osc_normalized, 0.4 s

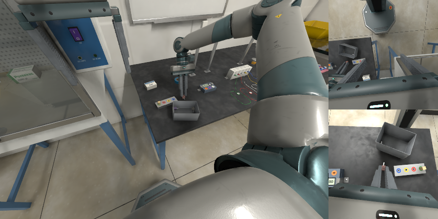R 538 -358 40, -43 9 -90, 21 98 0, 13. L 442 4 322, 0 0 -100, 0 100 0, 128. Camera 126 -35 480, 60 -28 -75, -43 -90 0

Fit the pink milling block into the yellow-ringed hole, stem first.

[-0.008, 0.044, 0.117, -0.025, -0.343, 0.299, 1.00, 0.000, 0.000, 0.000, 0.000, 0.000, 0.000, -1.00]
